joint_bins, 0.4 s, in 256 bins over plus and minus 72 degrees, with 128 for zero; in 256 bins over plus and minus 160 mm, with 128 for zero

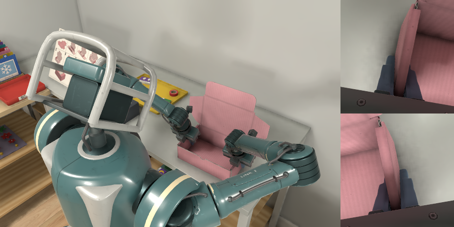R joints 104 33 -125 103 -112 51 76, 531 -153 26, 43 3 -90, 8 -100 1, 10. L joints 97 24 -115 103 -116 65 93, 508 81 27, 43 3 -90, 8 -100 0, 10. Torso joints 329. Base. Camera -253 -480 882, 60 53 -60, 65 -76 -2

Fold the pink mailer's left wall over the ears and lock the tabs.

129 129 128 129 129 129 127 94 129 128 128 129 128 128 127 94 128 128 128 128
